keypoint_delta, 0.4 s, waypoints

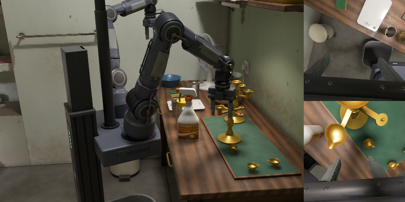R 286 537 1298, 0 100 0, 87 0 -49, 63. L -14 297 1934, 0 100 0, 39 0 -92, 110. Base. Camera 727, -1 34 94, 100 3 0

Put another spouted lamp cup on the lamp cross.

R551591475491500452511499546 L501500500 B500500500
